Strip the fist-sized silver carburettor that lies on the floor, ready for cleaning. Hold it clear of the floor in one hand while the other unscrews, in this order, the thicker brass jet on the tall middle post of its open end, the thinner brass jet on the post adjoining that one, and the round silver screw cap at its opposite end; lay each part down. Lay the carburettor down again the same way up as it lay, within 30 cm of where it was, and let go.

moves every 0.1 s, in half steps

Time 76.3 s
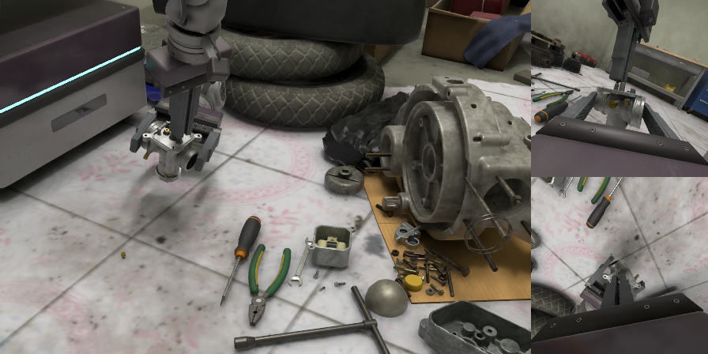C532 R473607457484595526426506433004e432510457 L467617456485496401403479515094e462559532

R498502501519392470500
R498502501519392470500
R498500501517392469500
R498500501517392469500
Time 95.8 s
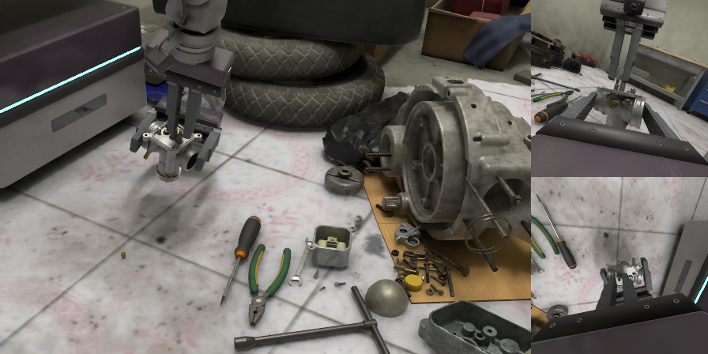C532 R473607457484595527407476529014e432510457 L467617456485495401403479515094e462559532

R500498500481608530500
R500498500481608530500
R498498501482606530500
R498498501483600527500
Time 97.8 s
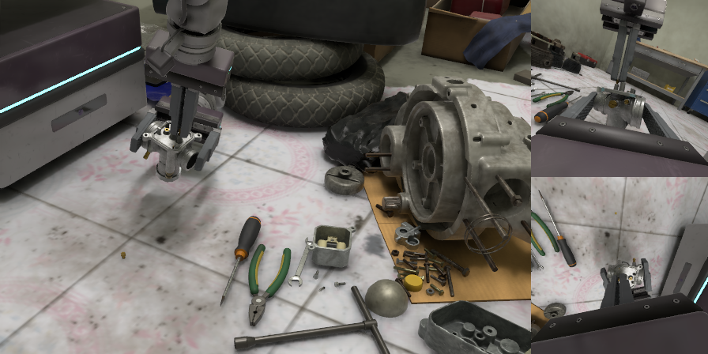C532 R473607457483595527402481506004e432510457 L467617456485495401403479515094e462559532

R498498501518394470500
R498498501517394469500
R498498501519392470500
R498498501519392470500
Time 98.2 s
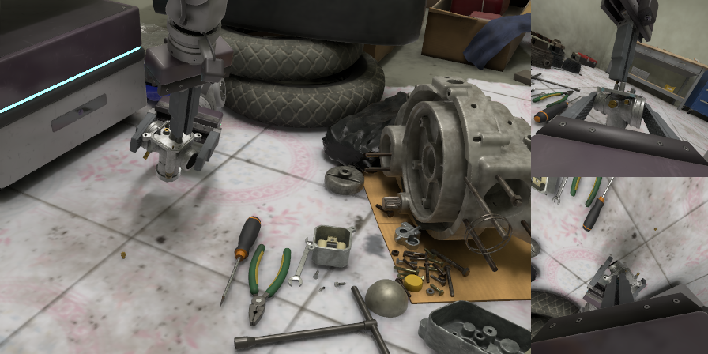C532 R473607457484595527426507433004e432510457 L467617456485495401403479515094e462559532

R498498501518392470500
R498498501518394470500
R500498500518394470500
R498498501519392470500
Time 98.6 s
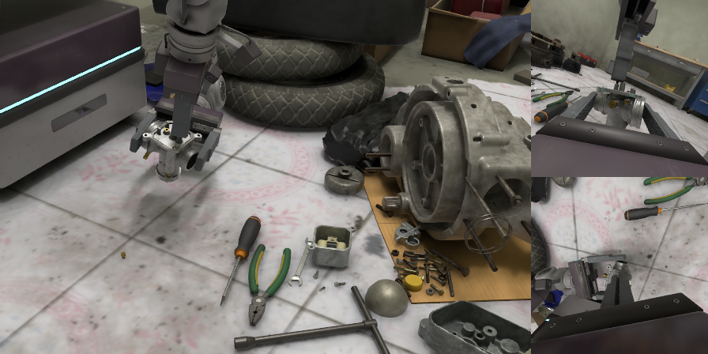C532 R473607457484595527489525404004e432510457 L467617456485495401403479516094e462559532

R498498501519392470500
R498498501518392470500
R498498501517394469500
R498498501517394469500
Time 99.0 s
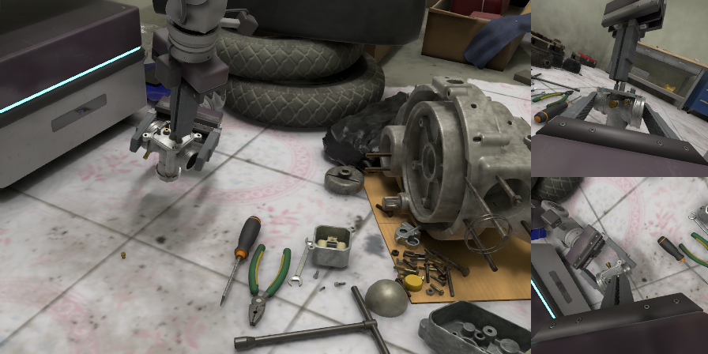C532 R473607457484595527573530438004e432510457 L467617456485495401403480516094e462559532

R499498498518392470500
R499498498518392470500
R500500500519392470500
R498498501519394470500
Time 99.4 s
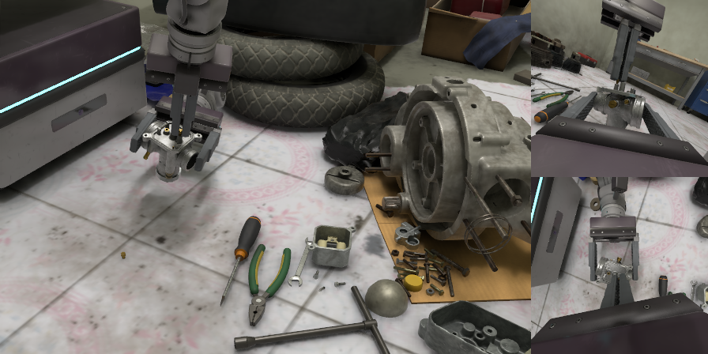C532 R473607457483595527598513514004e432511457 L467617456485496401403479515094e462559532

R498498501517394469500
R500498500517392469500
R500498500514416476500
R500500500508460488500
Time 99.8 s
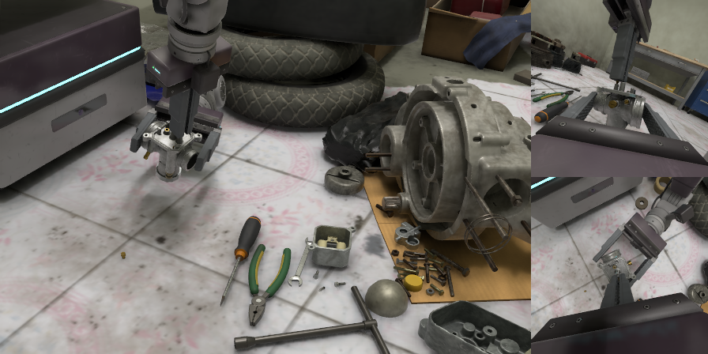C532 R473607457483595527569492572004e432510457 L467617456485495401403479515094e462559532

R498498501503490497500
hold
hold
R500500500500500500510
hold
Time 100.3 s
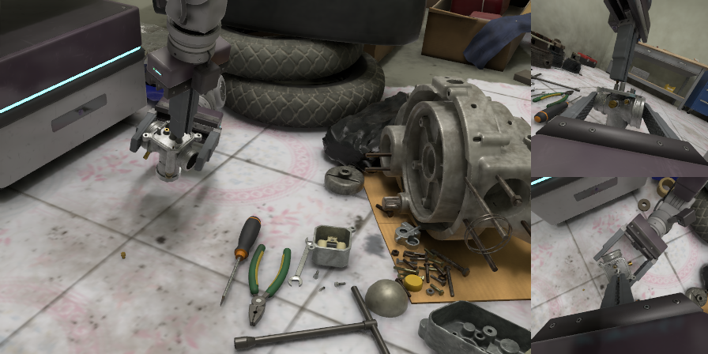C532 R473607457483595527568491573006e432510457 L467617456485495401403479515094e462559532

hold
hold
R498498501496524506500
R498498501488566518500
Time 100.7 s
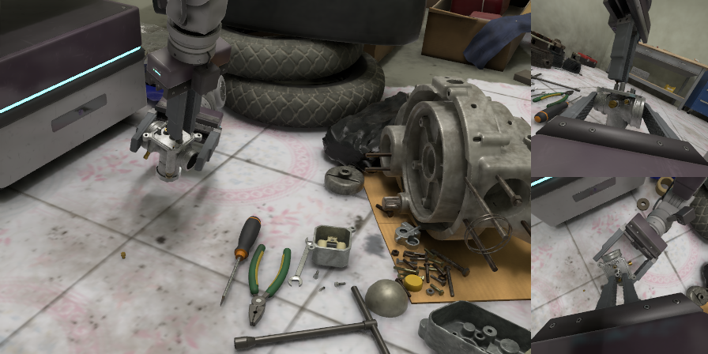C532 R473607457484595527572493569014e432510457 L467617456485495401403479515094e462559532

R500496500483596527500
R500498500481606530500
R500498500481606530500
R500498500482606530500
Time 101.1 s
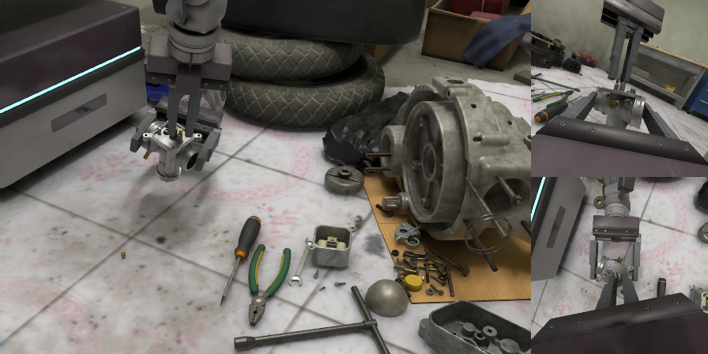C532 R473607457483595527599517501014e432510457 L467617456485495401403479515094e462559532

R500498500482608530500
R498498501481608530500
R498498501481606530500
R500498500482606530500
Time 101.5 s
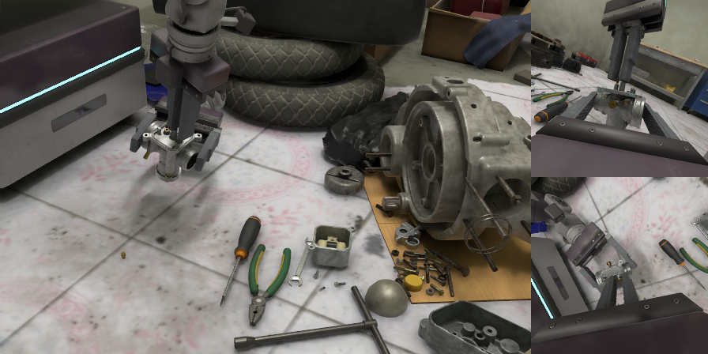C532 R473607457484595526563531429014e432510457 L467617456485495401403479515094e462559532

R500498500482608530500
R500498500482608530500
R500498500482608530500
R500498500483606531500
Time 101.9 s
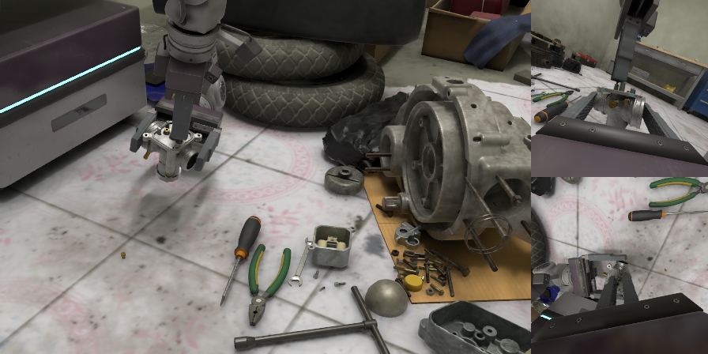C532 R473607457484595527486525404014e432510457 L467617456485495401403479515094e462559532

R498498501481606532500
R498498501481608530500
R498498501482608530500
R500498500482606530500
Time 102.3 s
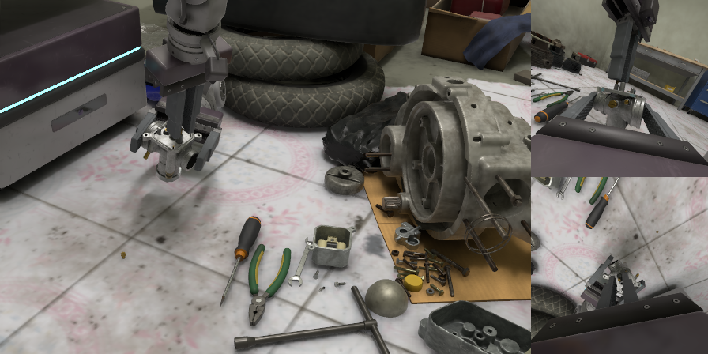C532 R473607457484595527418502443014e432510457 L467617456485495401403479515094e462559532

R500498500481606530500
R498498501481608530500
R498498501482608530500
R500498500482608530500
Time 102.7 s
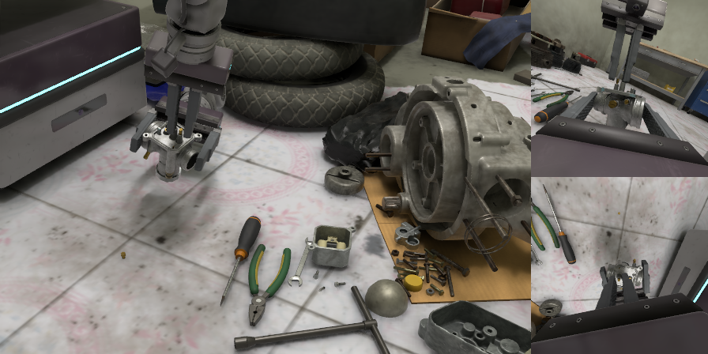C532 R473607457483595527404478519014e432510457 L467617456485495401403479515094e462559532

R500498500481606530500
R500498500481606530500
R500498500481606530500
R500498500482608530500
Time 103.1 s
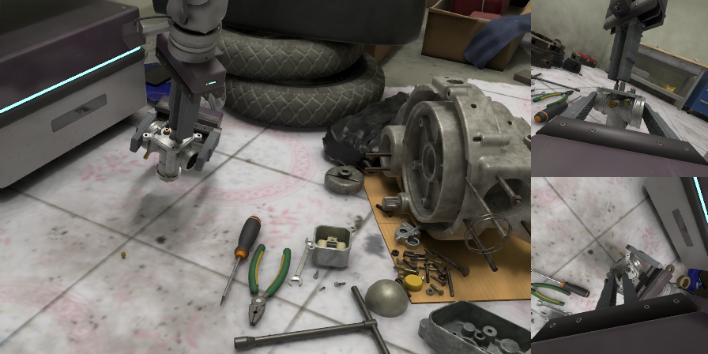C532 R473607457483595527454468583014e432511457 L467617456485495401403479515094e462559532

R500498500486584522500
R500498500491542510500
hold
R500498500500500500500
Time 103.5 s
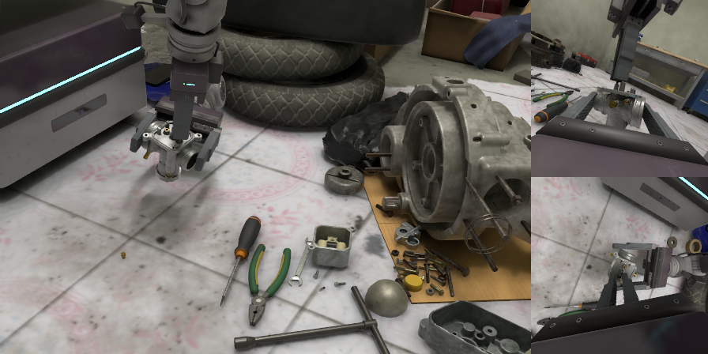C532 R473607457484595527492472596014e432510457 L467617456485495401403479515094e462559532

hold
hold
R498498501500500500486
hold
hold
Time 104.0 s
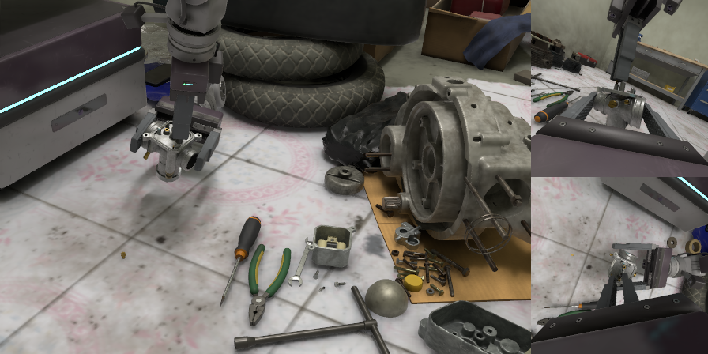C532 R473607457484595527492472596013e432510457 L467617456485495401403479515094e462559532

hold
hold
hold
R500498500504476494500
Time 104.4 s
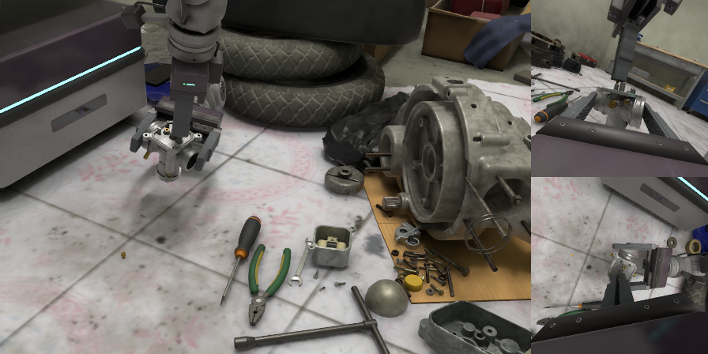C532 R473607457483595527492471596004e432510457 L467617456485495401403479515094e462559532

R500498500512434482500
R500500500516404471500
R500498500519394468500
R498498501519392470500
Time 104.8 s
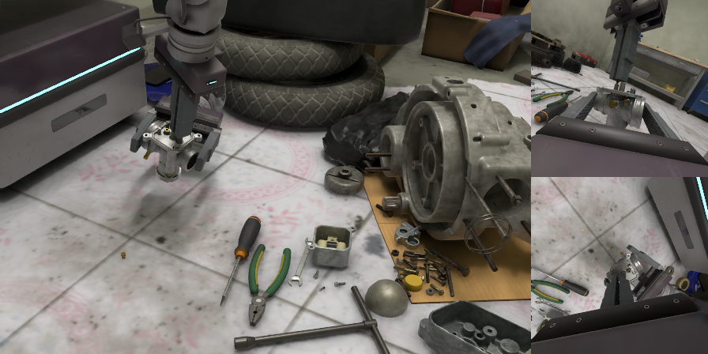C532 R473607457484595527434469569004e432510457 L467617456485495401403479515094e462559532

R500498500518394470500
R498498501518394470500
R498498501519392470500
R498498501519392470500
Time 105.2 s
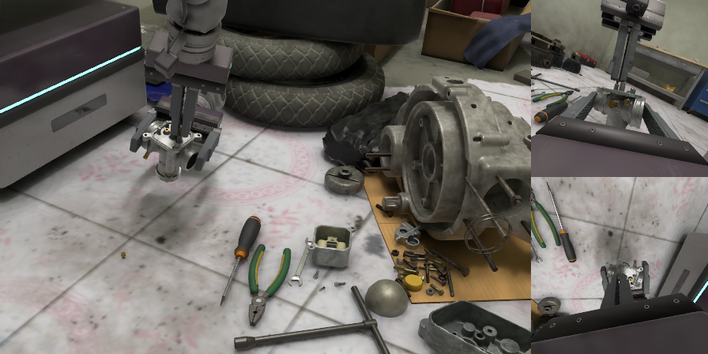C532 R473607457483595527402481506004e432510457 L467617456485495401403479516094e462559532

R500498500519394470500
R498498501519394470500
R498500501518392470500
R498498501518392470500
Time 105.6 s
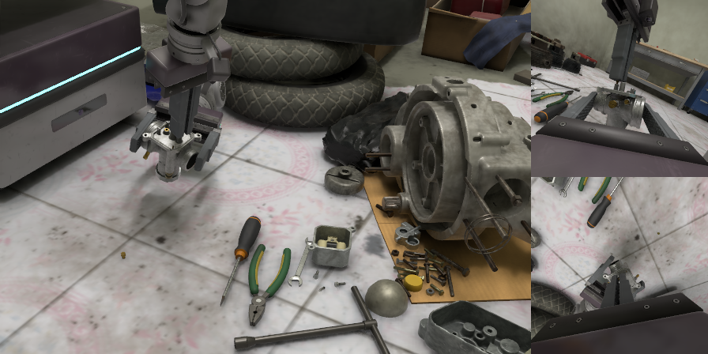C532 R473607457483595527434509426004e432510457 L467617456485495401403480516094e462559532

R498498501519392470500
R498498501519394470500
R498498501518394470500
R498498501518392470500
